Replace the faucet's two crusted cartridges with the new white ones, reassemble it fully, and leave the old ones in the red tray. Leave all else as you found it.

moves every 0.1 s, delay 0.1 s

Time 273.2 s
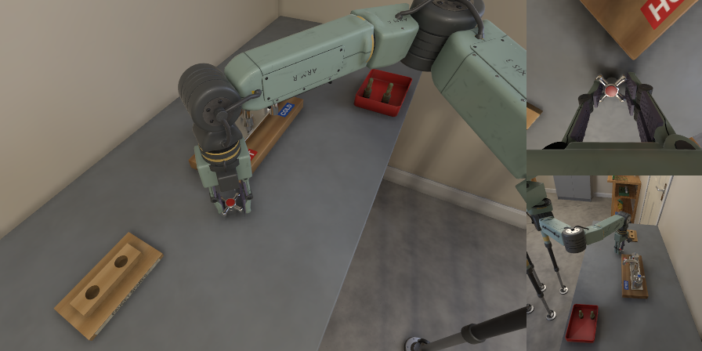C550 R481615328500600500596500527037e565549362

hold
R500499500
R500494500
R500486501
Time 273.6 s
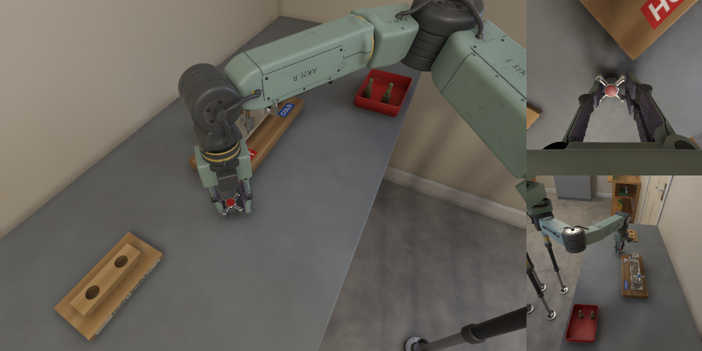C550 R481615328500600500596500527036e565548362

R499474506
R498464512
R496459524
R494460535
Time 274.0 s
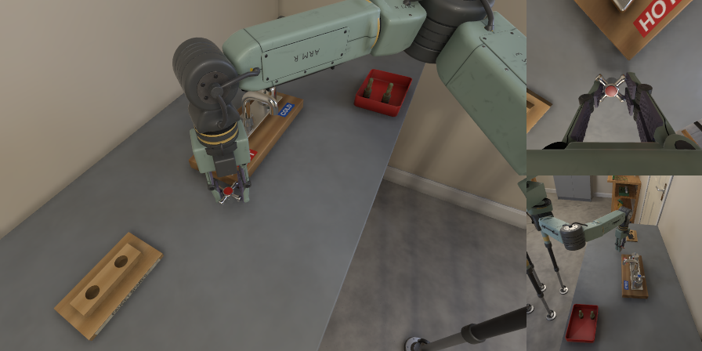C550 R481603332500600500596500527036e566542361

R493466543
R493472547
R493478548
R493484546
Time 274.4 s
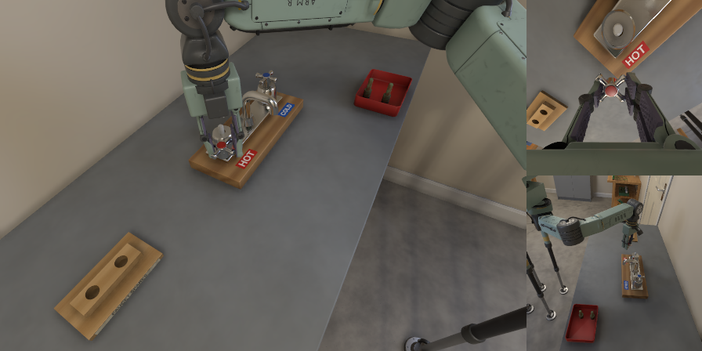C550 R478589350500600499596500527036e566538360

R494492536
R496499526
R498502513
hold
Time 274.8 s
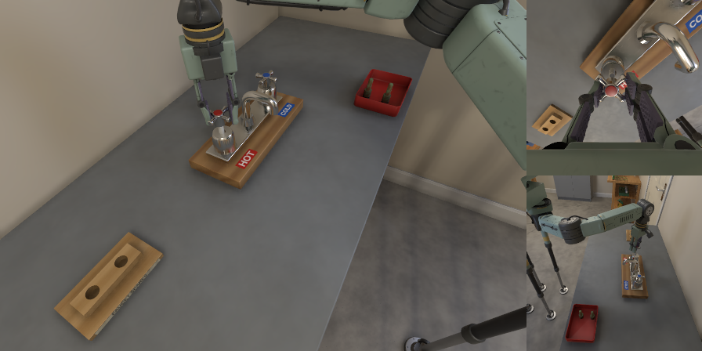C550 R476587364501600500596500527036e565539359

hold
hold
R500503500
R501507500
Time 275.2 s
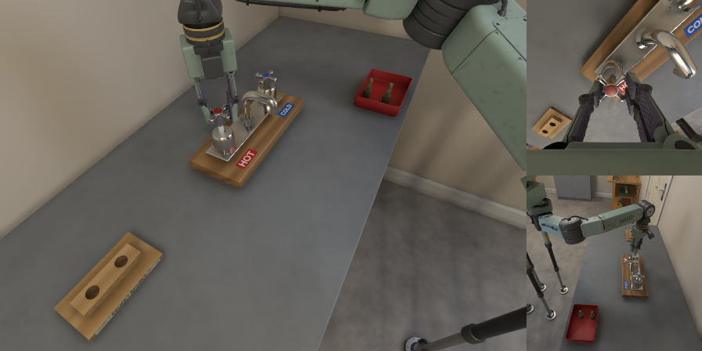C550 R476587364500600500596500527036e565539359

R501510500
R500510500
R500509500
R500510500
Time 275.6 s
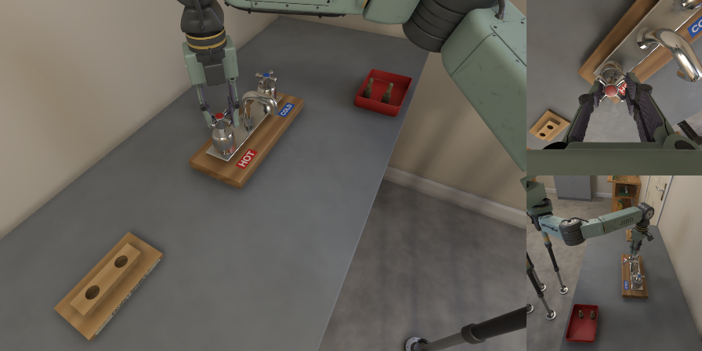C550 R476591364500600500596500527036e565541360

R501511500
R501511500
R501512500500500500500
R501516500
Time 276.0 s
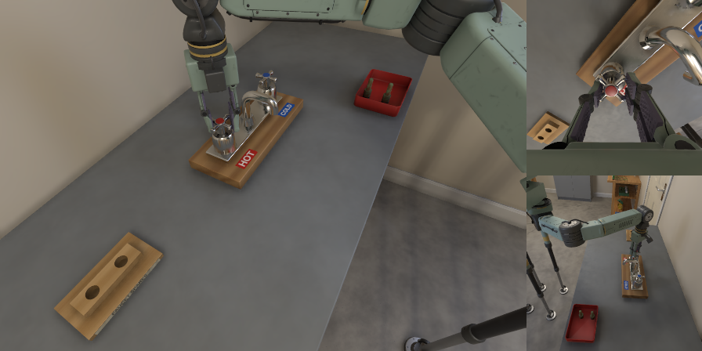C550 R476593364499600501596500527036e566542360

R501516500
hold
hold
R501507500
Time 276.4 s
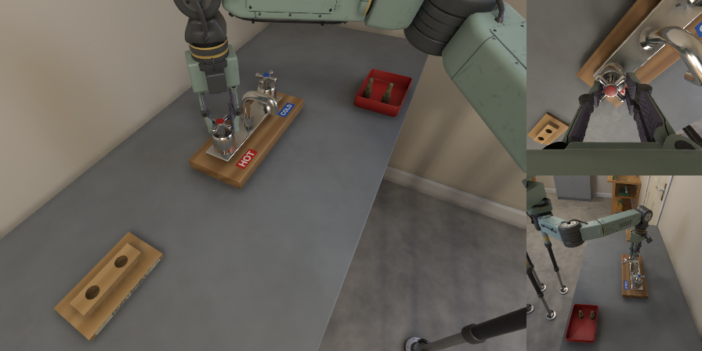C550 R476594364499600501596501526036e566542361

R501500500
R501498500
R501497500
hold
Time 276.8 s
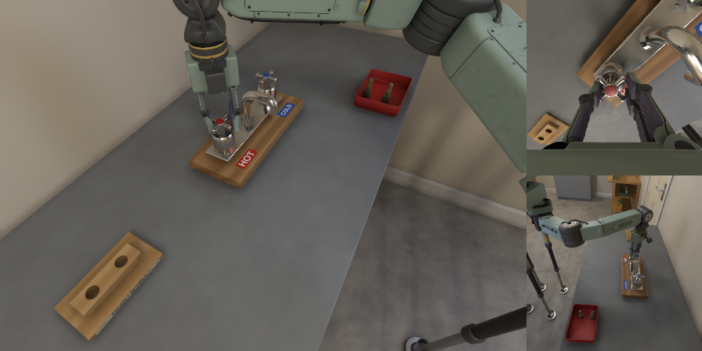C550 R476594364499600500596501526036e566542360

hold
R501497500499500499533
hold
hold
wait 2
